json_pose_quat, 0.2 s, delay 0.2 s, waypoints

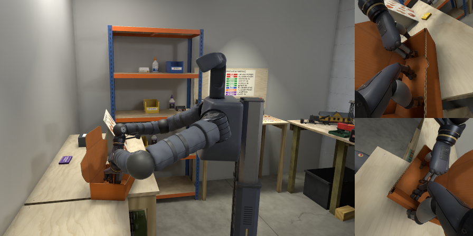R 532 -72 45, 0 -24 -97, -2 97 -24, 30, tips 15 25 123, 23 70 125, 7 71 125, -10 40 63, -21 39 57. L 522 65 19, 9 2 -100, -52 86 -3, 56, tips 15 -11 125, 24 -82 126, 6 -82 126, -10 -40 67, -21 -39 60. Base. Camera 145 1227 607, 7 -98 -20, -100 -7 1
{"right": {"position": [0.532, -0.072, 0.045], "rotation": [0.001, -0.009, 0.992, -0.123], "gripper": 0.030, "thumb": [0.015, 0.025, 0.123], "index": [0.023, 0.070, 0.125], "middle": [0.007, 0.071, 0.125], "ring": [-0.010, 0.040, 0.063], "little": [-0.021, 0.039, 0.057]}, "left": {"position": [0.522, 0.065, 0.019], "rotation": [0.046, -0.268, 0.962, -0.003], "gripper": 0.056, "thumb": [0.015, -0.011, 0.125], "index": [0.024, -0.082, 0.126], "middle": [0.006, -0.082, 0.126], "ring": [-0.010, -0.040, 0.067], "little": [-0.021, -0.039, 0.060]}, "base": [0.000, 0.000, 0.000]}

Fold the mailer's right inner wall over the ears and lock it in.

{"right": {"position": [0.534, -0.075, 0.043], "rotation": [-0.001, -0.009, 0.995, -0.098], "gripper": 0.011, "thumb": [0.016, 0.036, 0.122], "index": [0.023, 0.066, 0.124], "middle": [0.006, 0.066, 0.124], "little": [-0.021, 0.040, 0.056]}, "left": {"position": [0.522, 0.065, 0.002], "rotation": [0.045, -0.268, 0.962, -0.018], "gripper": 0.041, "thumb": [0.023, -0.022, 0.124]}}
